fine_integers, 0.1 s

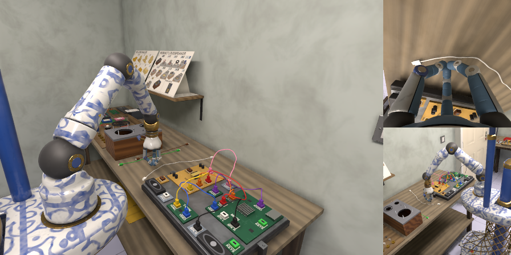R 460 261 52, 1 1 -100, 99 -15 1, 1, tips 0 -9 147, 7 4 146, -7 4 146. Base. Camera 17 -637 588, 57 75 -33, 80 -60 2
45995,26079,5220,-23784,-20507,-184,69,0,-882,14716,701,397,14630,-721,382,14602,0,0,0

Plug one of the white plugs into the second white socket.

44025,25631,6195,-23776,-20507,-110,40,0,-790,14681,532,276,14555,-600,317,14545,-7,-3,0
